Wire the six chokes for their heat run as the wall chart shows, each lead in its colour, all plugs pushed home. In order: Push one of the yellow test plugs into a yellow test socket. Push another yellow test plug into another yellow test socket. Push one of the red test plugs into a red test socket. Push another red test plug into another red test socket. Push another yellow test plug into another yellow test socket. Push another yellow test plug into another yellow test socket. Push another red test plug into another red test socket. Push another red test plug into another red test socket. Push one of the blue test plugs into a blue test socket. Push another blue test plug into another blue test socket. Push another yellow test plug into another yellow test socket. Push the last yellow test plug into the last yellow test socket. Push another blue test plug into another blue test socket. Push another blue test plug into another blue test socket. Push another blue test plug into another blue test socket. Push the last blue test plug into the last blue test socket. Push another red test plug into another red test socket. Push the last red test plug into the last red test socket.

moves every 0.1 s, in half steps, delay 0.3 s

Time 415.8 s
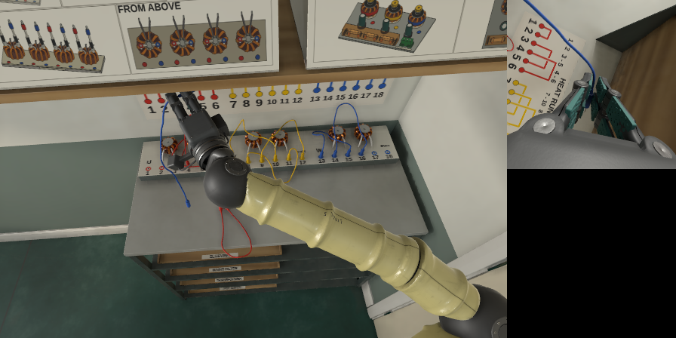C557 R460611369453500588490401495011e590645269

hold
hold
hold
hold
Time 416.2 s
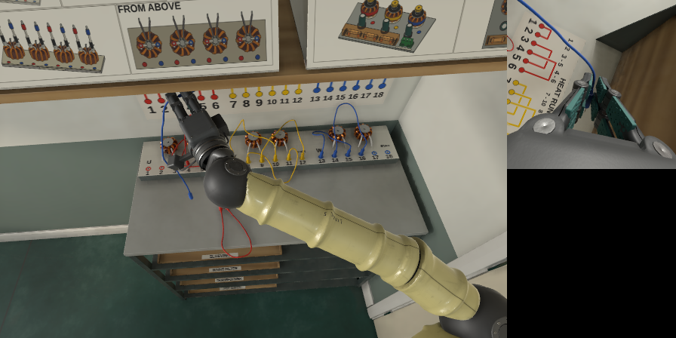C557 R460611369453500588490401495011e590645269

hold
hold
hold
hold
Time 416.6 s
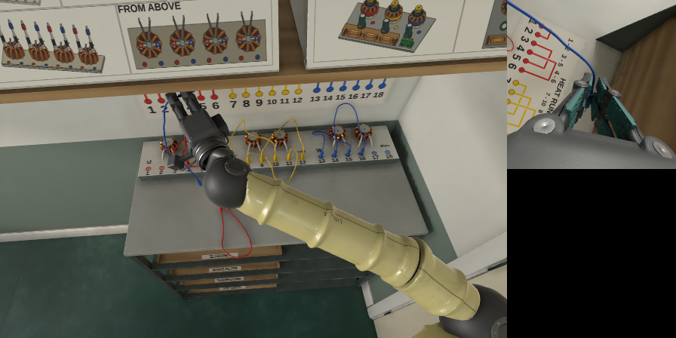C557 R460611369453500588490401495011e590645269

hold
hold
hold
hold
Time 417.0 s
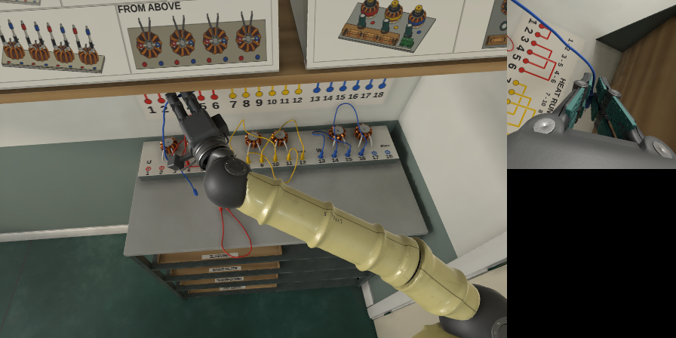C557 R460611369453500588490401495011e590645269

hold
hold
hold
hold
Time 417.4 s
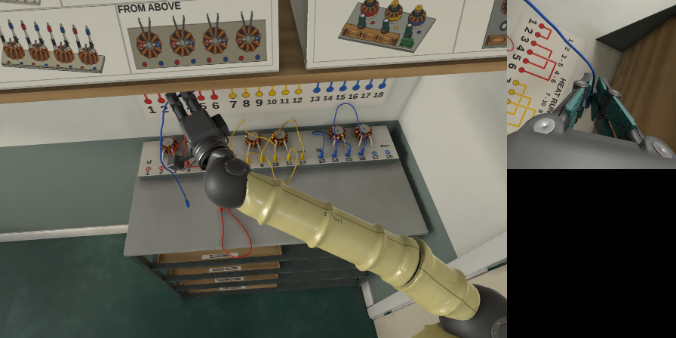C557 R460611369453500588490401495011e590645269

hold
hold
hold
hold
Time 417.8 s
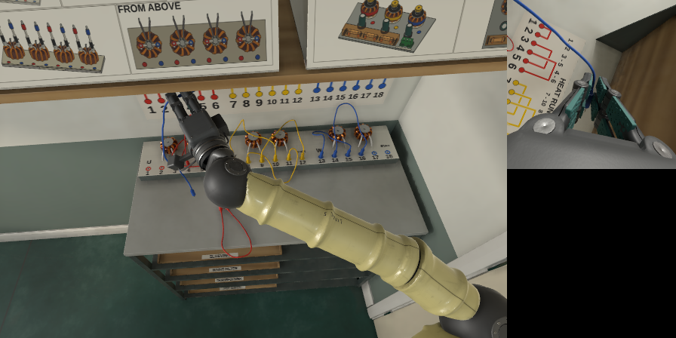C557 R460611369453500588490401495011e590645269

hold
hold
hold
hold
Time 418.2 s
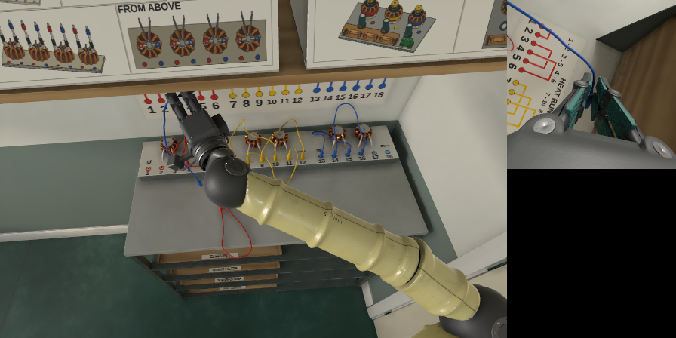C557 R460611369453500588490401495011e590645269

hold
hold
hold
hold
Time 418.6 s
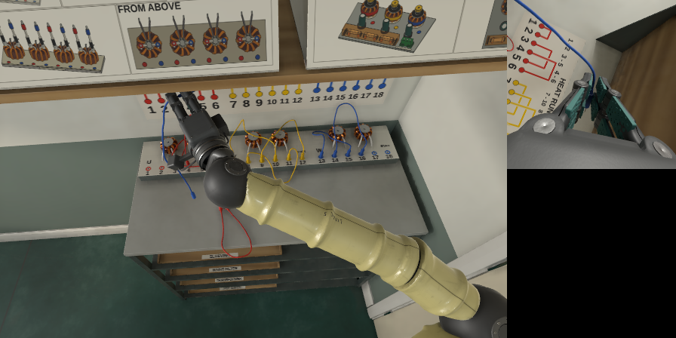C557 R460611369453500588490401495011e590645269

hold
hold
hold
hold
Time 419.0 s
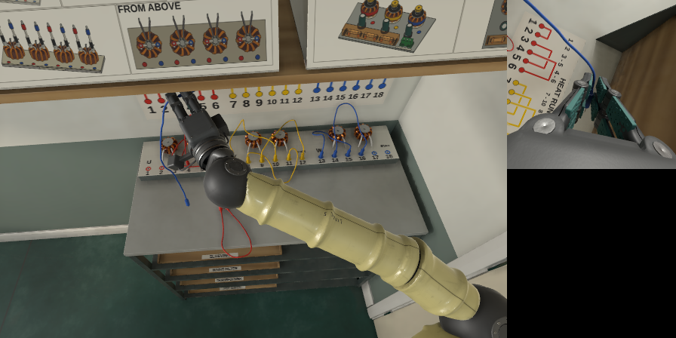C557 R460611369453500588490401495011e590645269

hold
hold
hold
hold
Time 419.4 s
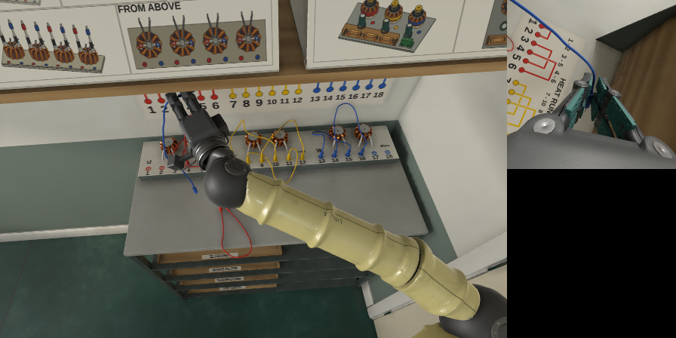C557 R460611369453500588490401495011e590645269

hold
hold
hold
hold
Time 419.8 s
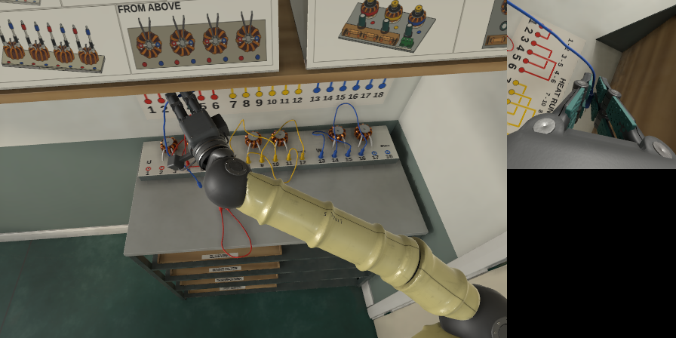C557 R460611369453500588490401495011e590645269

hold
hold
hold
hold
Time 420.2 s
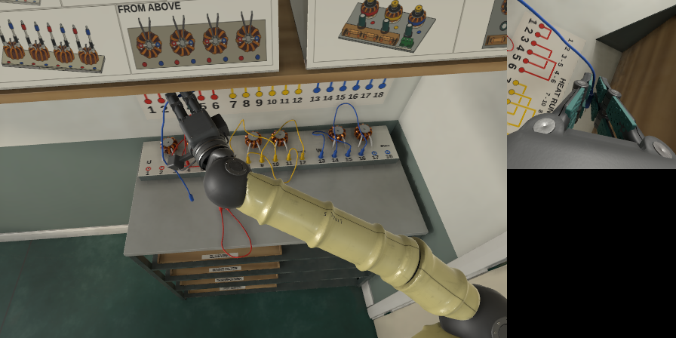C557 R460611369453500588490401495011e590645269

hold
hold
hold
hold
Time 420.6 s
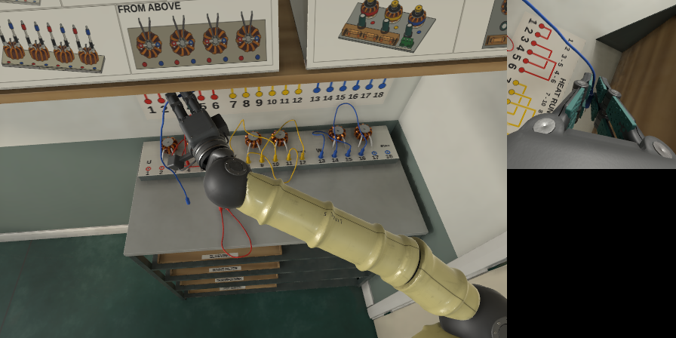C557 R460611369453500588490401495011e590645269

hold
hold
hold
hold
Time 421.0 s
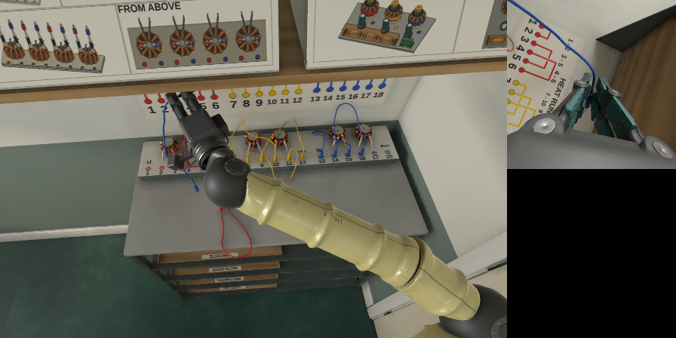C557 R460611369453500588490401495011e590645269

hold
hold
hold
hold
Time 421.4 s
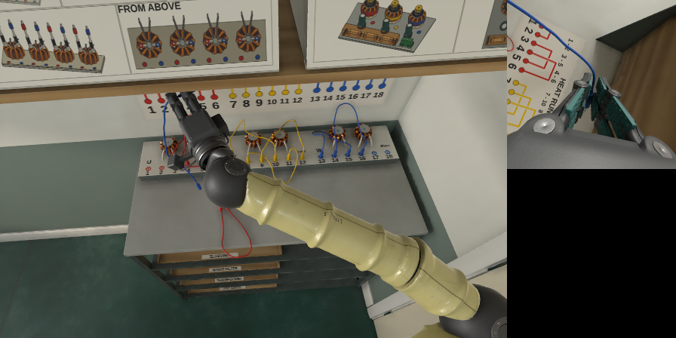C557 R460611369453500588490401495011e590645269

hold
hold
hold
hold
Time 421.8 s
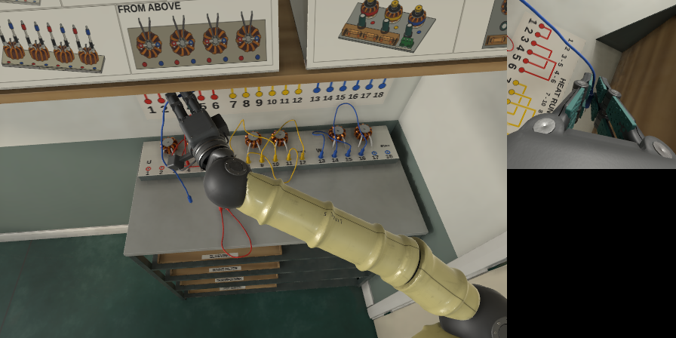C557 R460611369453500588490401495011e590645269

hold
hold
hold
hold
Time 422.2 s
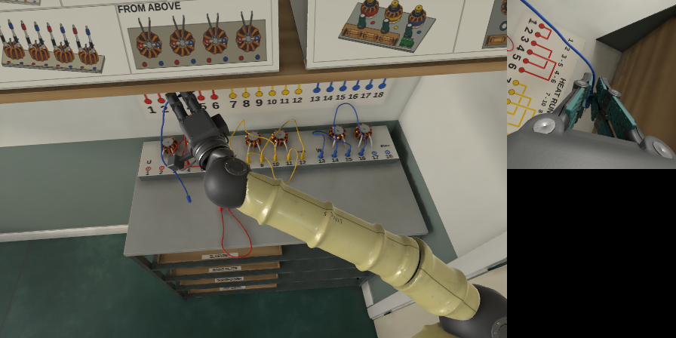C557 R460611369453500588490401495011e590645269

hold
hold
hold
hold
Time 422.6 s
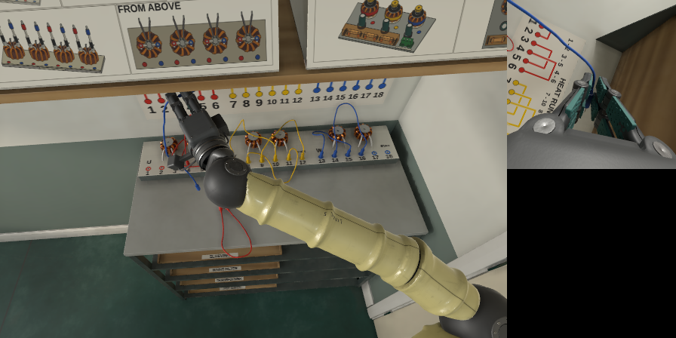C557 R460611369453500588490401495011e590645269

hold
hold
hold
hold
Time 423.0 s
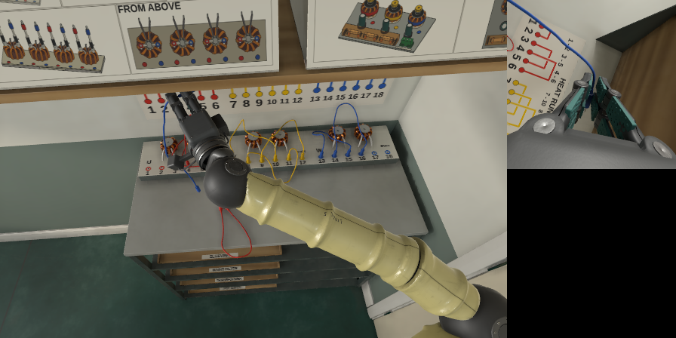C557 R460611369453500588490401495011e590645269

hold
hold
hold
hold
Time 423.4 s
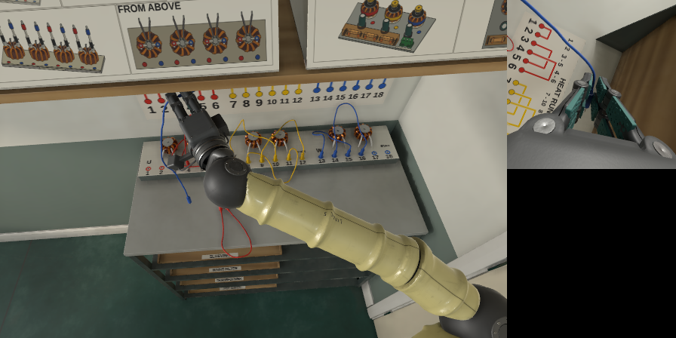C557 R460611369453500588490401495011e590645269

hold
hold
hold
hold
